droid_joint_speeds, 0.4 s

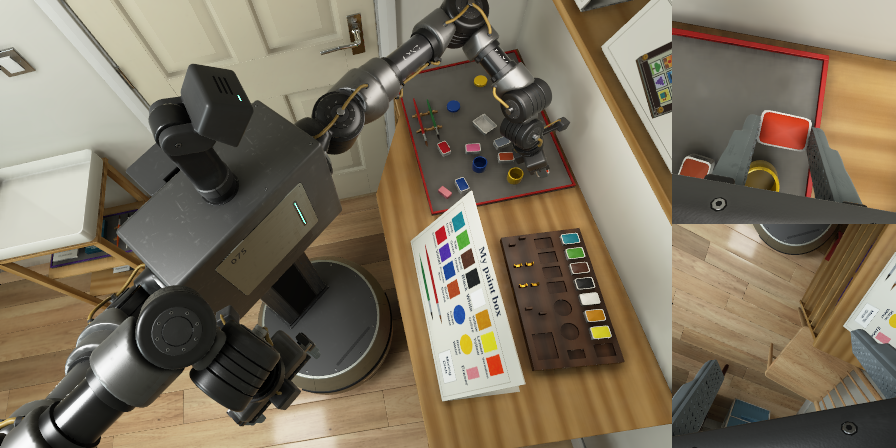R joints 143 26 -91 120 -84 53 -173, 352 -154 491, 0 0 -100, 0 100 0, 110. L joints 66 90 -92 106 -51 -28 -33, 381 659 77, 29 31 -90, 73 -69 0, 41. Torso joints 787. Base. Camera 533 -78 1178, -39 21 -90, 73 67 -16

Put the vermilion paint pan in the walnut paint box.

[0.00, 0.01, 0.01, 0.02, 0.01, 0.00, 0.02, 0.00, 0.41, -0.34, -0.28, -0.07, 0.01, 0.10, -0.47, 0.68, 0.002, 0.000, 0.000, 0.000]
